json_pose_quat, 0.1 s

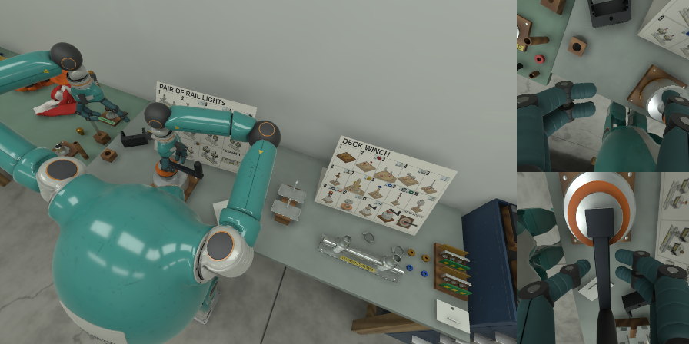R 290 84 193, 3 -2 -100, 100 0 3, 29, tips 0 -24 145, 12 22 146, -12 23 147. L 312 376 263, 0 0 -100, 42 -91 1, 77, tips 0 79 144, 12 -15 131, -12 -15 130. Base. Camera -119 -320 954, 54 14 -83, 37 -93 9
{"right": {"position": [0.290, 0.084, 0.193], "rotation": [0.018, 0.706, 0.708, 0.001], "gripper": 0.029, "thumb": [0.000, -0.024, 0.145], "index": [0.012, 0.022, 0.146], "middle": [-0.012, 0.023, 0.147]}, "left": {"position": [0.312, 0.376, 0.263], "rotation": [0.002, 0.976, 0.217, 0.002], "gripper": 0.077, "thumb": [0.000, 0.079, 0.144], "index": [0.012, -0.015, 0.131], "middle": [-0.012, -0.015, 0.130]}, "base": [0.000, 0.000, 0.000]}

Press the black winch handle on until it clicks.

{"right": {"position": [0.297, 0.100, 0.208], "rotation": [0.009, 0.706, 0.708, 0.003], "index": [0.012, 0.023, 0.146]}, "left": {"position": [0.312, 0.377, 0.263]}}
